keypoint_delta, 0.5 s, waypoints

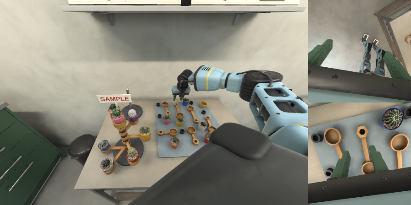R 176 470 603, -2 96 27, 100 0 6, 42. L -472 169 -78, 0 100 0, 68 0 73, 110. Base. Head -32 40. Camera 589, 0 64 77, 100 0 0

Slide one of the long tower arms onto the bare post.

R511595513501500500501500498 L500500500
